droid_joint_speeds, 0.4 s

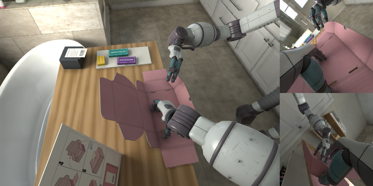R joints 33 35 -12 103 106 -52 -72, 673 -145 68, 36 62 -70, 21 68 70, 66, tips 22 14 153, 30 101 154, 6 101 154. L joints 94 40 -90 88 98 -44 -52, 768 65 22, 21 -1 -98, -5 100 -2, 116, tips 23 9 151, 30 -123 155, 6 -131 155. Torso joints 494. Base. Camera 897 404 723, -7 -59 -81, -99 14 -2

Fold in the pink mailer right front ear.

[0.17, -0.09, -0.21, 0.01, -0.20, 0.14, 0.20, 0.45, 0.000, 0.000, 0.000, 0.000, 0.000, 0.000, 0.000, 0.000, 0.000, 0.00, 0.00, 0.00, 0.00, 0.00, 0.00, 0.00, 0.15, 0.000, 0.000, 0.000, -0.002, -0.002, -0.002, 0.000, 0.000, 0.000, 0.000, 0.000, 0.000, 0.000]
